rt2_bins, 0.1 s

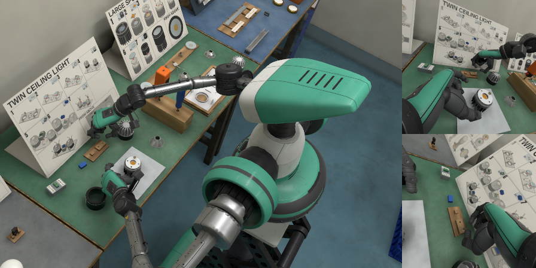R 578 67 43, 1 2 -100, 71 71 2, 7, tips 18 31 106, 18 63 108, 6 43 74, -10 40 66, -22 39 59. L 420 157 81, 11 -81 -57, -99 -13 -1, 55, tips 15 1 124, 15 -94 125, 6 -44 74, -10 -40 66, -22 -39 59. Base. Camera -48 891 1384, 20 -61 -77, -84 -51 18

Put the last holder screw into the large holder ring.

0 128 128 122 128 128 128 236 128 128 128 128 128 128 128 128 128 128 128 128 128 128 128 128 128 128 128 128 128 109 128 128 128 128 128 128 128 128 128 128 128 128 128 128 128 128 128 128
